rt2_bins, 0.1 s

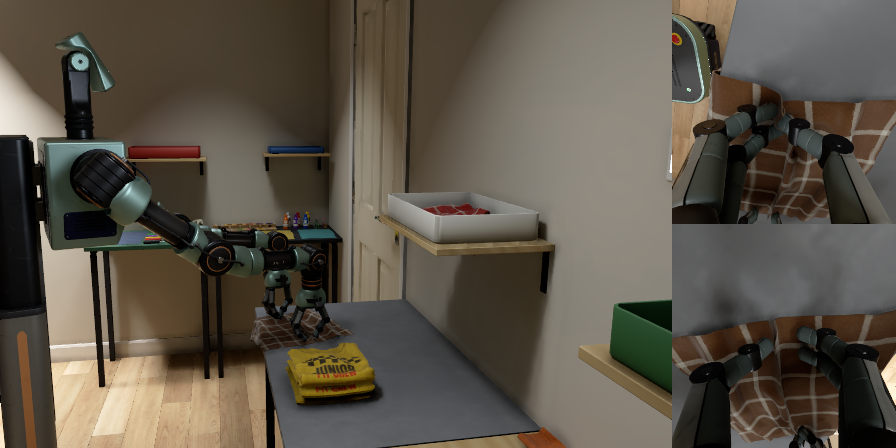R 627 -106 782, 1 9 -100, -99 10 0, 24, tips 0 -20 144, 12 21 146, -12 22 146. L 629 115 777, 1 -9 -100, 99 10 0, 0, tips 0 2 144, 12 -14 143, -12 -6 148. Base. Camera -113 -1594 1413, 48 86 -18, 87 -48 1

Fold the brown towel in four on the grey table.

0 128 128 128 128 128 128 192 128 128 128 128 128 128 128 128 128 128 128 128 128 128 128 255 128 128 128 128 128 128 128 128 128 128 128 128
